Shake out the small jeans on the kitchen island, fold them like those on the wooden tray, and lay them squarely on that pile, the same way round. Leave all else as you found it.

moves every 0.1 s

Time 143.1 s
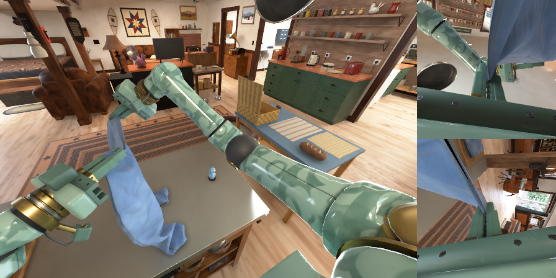C538 R422564354417555492448418474004e522572326 L448562317542498591409501542004e377584218 E474537

R481521494502500496500 L484522487498504499500
R482522494502500496500 L484522488
R482522494502501495500 L484522488498504499500
R482522494503501495500 L485523487498504499500
R483519494503501496500 L486521488499504499500
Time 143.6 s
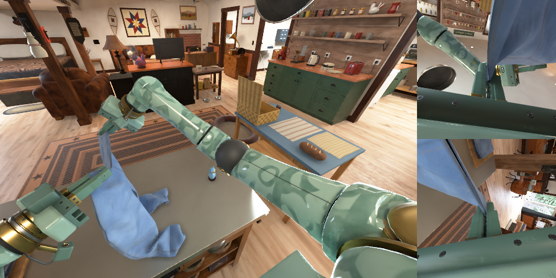C538 R413575350422562493442424471004e515573323 L439572312545500589411502545004e374581203 E474537

R489513497 L492514491499503499500
L499507494
hold
hold
hold
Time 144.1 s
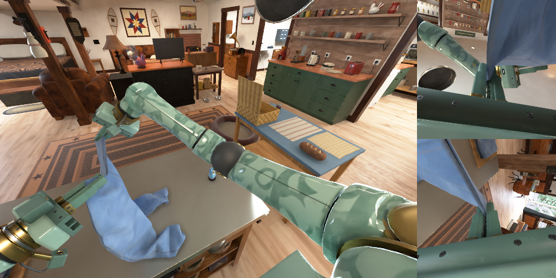C538 R410578348423563494441425470004e513573321 L436576311547500589412502547004e374581199 E474537

L502501496
hold
hold
hold
hold
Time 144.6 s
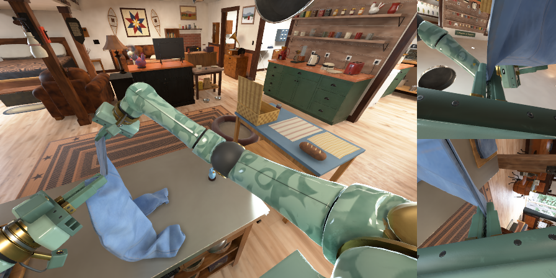C538 R410578348423563494441425470004e513573321 L436576311547500588412502547004e374581200 E474537

hold
hold
hold
hold
hold
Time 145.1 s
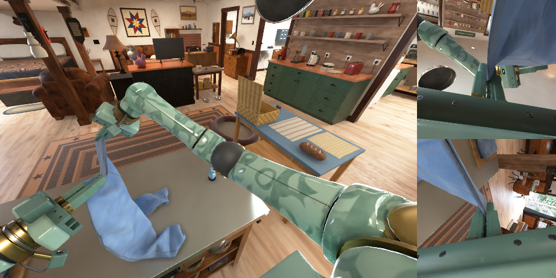C538 R410578348423563494441425470004e513573321 L436576311547500588412502547004e374581200 E474537

hold
hold
hold
hold
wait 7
R501500504 L504502497 B500501500
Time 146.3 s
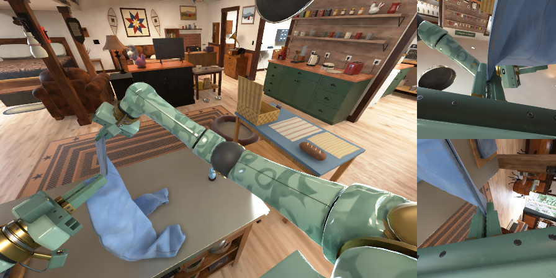C538 R410578348423563494441425470004e513573321 L436576311547500589412502547004e374581200 E474537

R502500504 L505502498 B500502500
R503500504 L505501498 B500503500
R503501504 L505501497 B500504500
R504501505 L506501498 B500504500
R505500505 L507502499 B500505500
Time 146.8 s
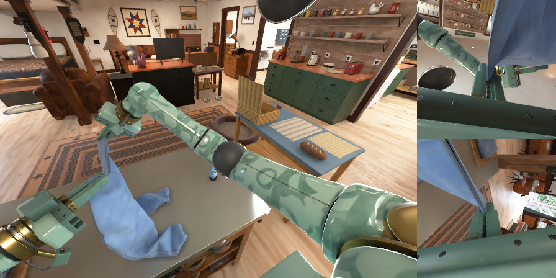C538 R412579349423563494441425470004e514573322 L437576312547500588412502547004e375582201 E474537

R506500506 L508502499 B500505500
R506500506 L508501499 B500506500
R506500505 L509501499 B500507500
R507500506 L510501500 B500508500
R508500506 L510502500 B500508500
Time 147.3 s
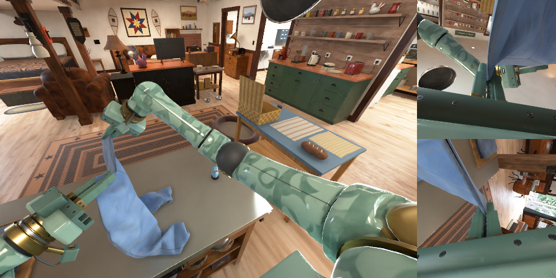C538 R415579350423563494441425470004e516574323 L440576313547500589412502547004e375584204 E474537

R509500507 L510502500 B500508500
R510500507 L512501501 B500509500
R509500507 L512501501 B500510500
R509500507 L512501501e502504509 B501511500
R510500507 L512502501 B501511500
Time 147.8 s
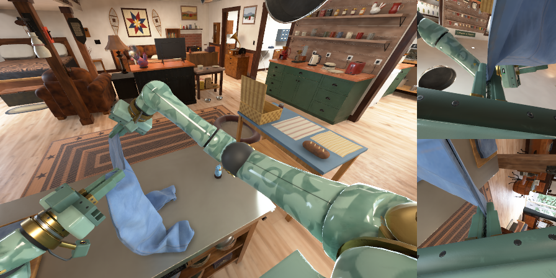C538 R419578353423563494441425470004e520576324 L445576315547500588412502547004e377587209 E474537

R511500508 L513502501 B500511500
R512500509 L515501502 B500512500
R513500508 L516501502 B500513500
R513500508 L515502502 B500514500
R512501509 L514502502 B500514500
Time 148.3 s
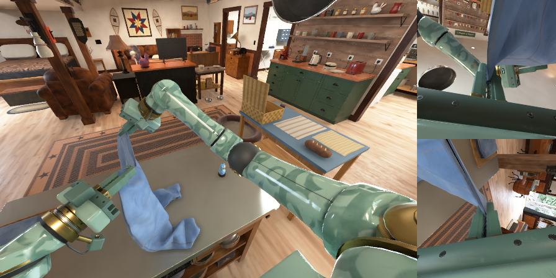C538 R426579356423563494441425470004e525577326 L451576318547500589412502547004e381591215 E474537

R512500508 L515501502 B500514500
R514500509 L516501503 B500514500
R515499509 L517501503 B500515500
R515500509 L517501503 B500515500
R514501509500500499500 L517501503 B500515500
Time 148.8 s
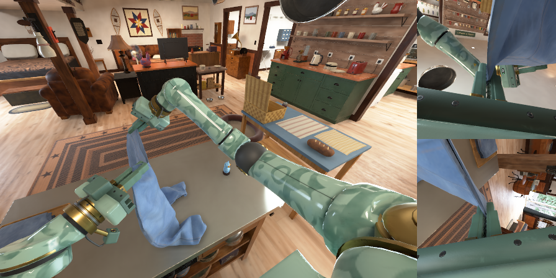C538 R432579359423563494441425470004e530578327 L457576321547500588412503547004e384595221 E474537

R515500509e506498503 L518501503 B501516501
R516499510 L518501504 B501517501
R516500510 L518502504 B500517500
R515500510 L518502504 B500517500
R517500509 L519501503 B500517500
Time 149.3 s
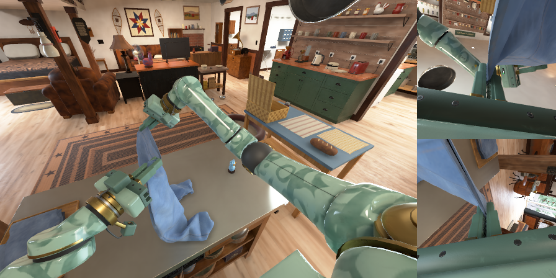C538 R441578363423564494441425470004e535579329 L466576325547500589412502547004e391598229 E474537

R517500510 L520501504 B500517500
R516500510 L519501504e513505515 B500517500
R516500509 L519501504 B500518500
R517500510 L520501504 B500518500
R517500510 L520502504 B501519500
